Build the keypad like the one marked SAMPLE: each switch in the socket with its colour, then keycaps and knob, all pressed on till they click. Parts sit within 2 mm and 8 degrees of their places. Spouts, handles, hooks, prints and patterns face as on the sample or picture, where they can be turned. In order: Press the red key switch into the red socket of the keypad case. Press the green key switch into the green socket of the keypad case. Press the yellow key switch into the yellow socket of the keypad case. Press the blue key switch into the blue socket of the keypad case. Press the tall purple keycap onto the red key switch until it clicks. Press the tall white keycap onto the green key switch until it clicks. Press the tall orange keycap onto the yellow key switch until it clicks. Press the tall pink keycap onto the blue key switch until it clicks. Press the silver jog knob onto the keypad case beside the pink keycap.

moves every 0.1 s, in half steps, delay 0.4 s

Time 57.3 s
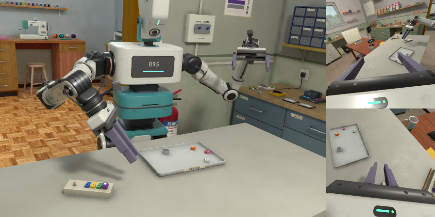C517 R488606458562579498496501400026e405581516 L595554578478530407403506525128e597603667

R584500562499498497500
R584500562499498497500e540506495
R584502562501498498500e544502495
R584502562501498498500
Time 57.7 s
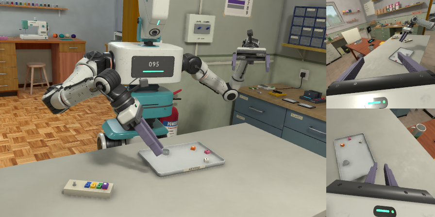C517 R508606474562578499497501400026e413585516 L595554578478530407403506525128e597603667

R582506562
R575510557
R567518550499498497500
R555524541
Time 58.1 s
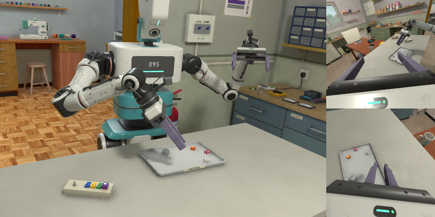C517 R527606487563577499498500400026e423586515 L595554578478530407403506525128e597603667

R543530533
R530530522
R517532512
R507528505
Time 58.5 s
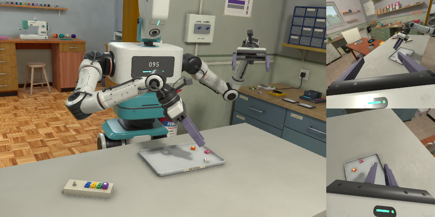C517 R543609499564577499499500400026e434589516 L595554578478530407403506525128e597603667

R502522501
R500514500
hold
hold
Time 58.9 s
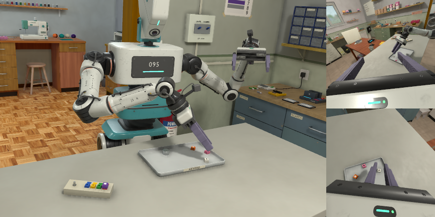C517 R549615504564577499499500400026e436591517 L595554578478530407403506525128e597603667

hold
R500516500500498500500
R499532502
R499534502
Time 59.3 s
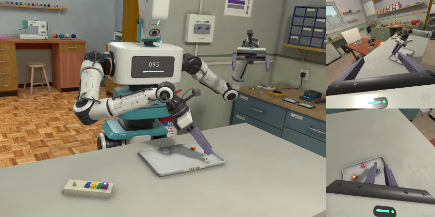C517 R549618504564577499499500400026e436593518 L595554578478530407403506525128e597603667

R500526500
R501518498
R498512499
hold
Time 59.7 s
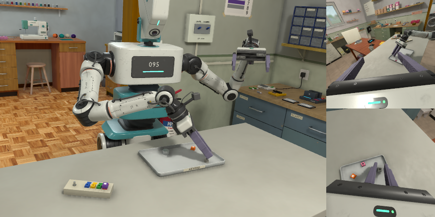C517 R549623504564577500500500400026e436595519 L595554578478530407403506525128e597603667

hold
R502500501500500500474
hold
R500500500
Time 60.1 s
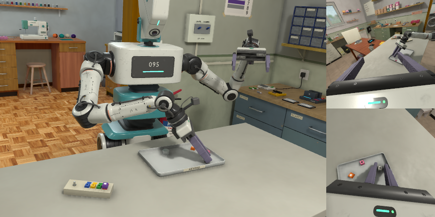C517 R549626504564577500500500400026e435596519 L595554578478530407403506525128e597603667

hold
hold
hold
hold
hold
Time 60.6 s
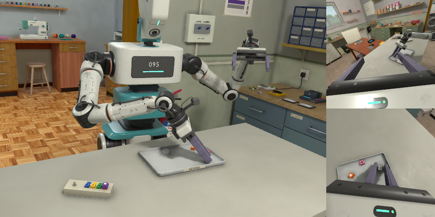C517 R549626504564577500500500400016e435597519 L595554578478530407403506525128e597603667

R500476500
R496452499
R483442489
R466446475
R448460462
R430472451
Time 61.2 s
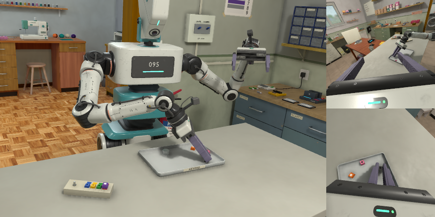C517 R549624504565576500500500400015e435596519 L595554578478530407403506525128e597603667

R420484444500502500500
R415492440
R412498438e435490502
R410500438500502500500e437488505
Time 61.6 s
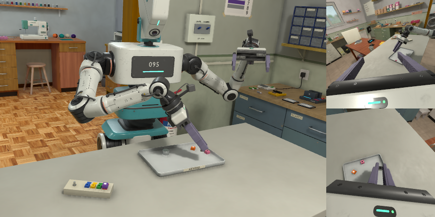C517 R542613499564577500500500400015e431591516 L595554578478530407403506525128e597603667

R412500438
R412502438
R412502436502502501500
R412500436
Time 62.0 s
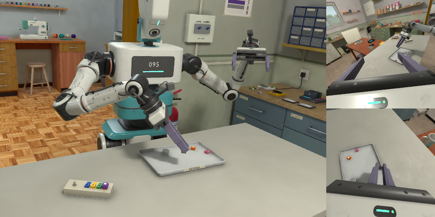C517 R521611484565576499499500400015e414588517 L595554578478530407403506525128e597603667

R412500438
R412500438
R412502436497502501500
R414504439
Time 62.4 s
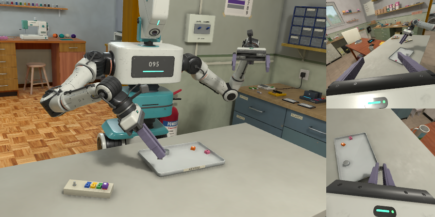C517 R504611472565576499498500400015e407587518 L595554578478530407403506525128e597603667

R420506444500502500500
R429508449500504500500
R443512458
R454512468
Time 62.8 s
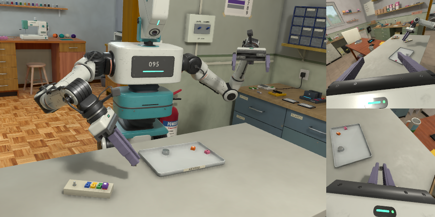C517 R484611458565576498497500400015e401584519 L595554578478530407403506525128e597603667

R470514478
R482514485
R492514493
R496510499
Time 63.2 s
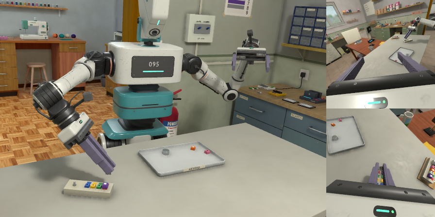C517 R467613447565576497496500400015e402581518 L595554578478530407403506525128e597603667

R500506500
hold
hold
hold
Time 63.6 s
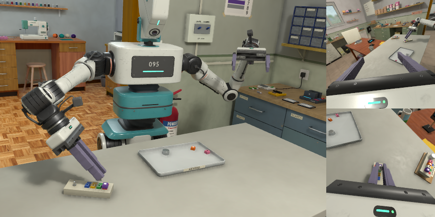C517 R464616444565576497496500400015e402581517 L595554578478530407403506525128e597603667

R500508500
R500518500502502501500
R500520500
R500516500
R499514502499500502500
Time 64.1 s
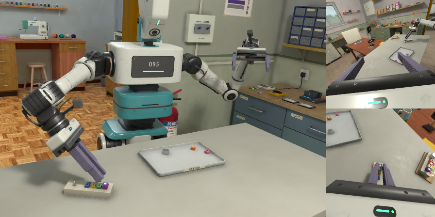C517 R464616444565576497495500400015e402581517 L595554578478530407403506525128e597603667

R499518502
R495532502502500505500
R493550502505500508500
R492552504e505504498
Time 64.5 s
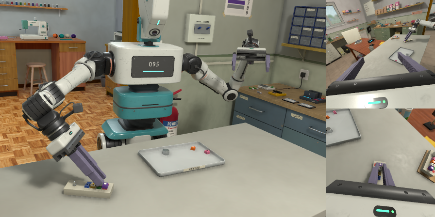C517 R464620444564576497495501400015e402582518 L595554578478530407403506525128e597603667

R492544504505500508500
hold
hold
R495528502504500506511
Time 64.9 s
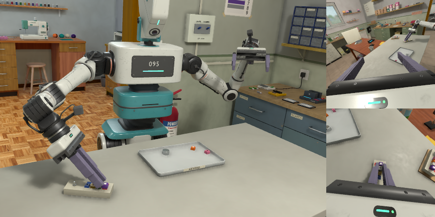C517 R464623444564577497495501400016e403583518 L595554579478530407403506525128e596603667

R497520501503500503500
R498510499500500500500
R499502496498500499500
R499500496500500500500
hold
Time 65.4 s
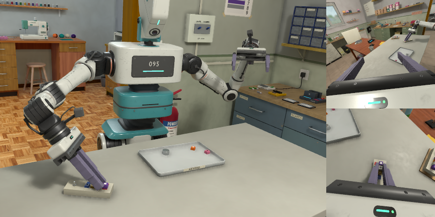C517 R464623444563577497495500400015e403582518 L595554579478530407403506525128e596603667

hold
hold
hold
R502480501
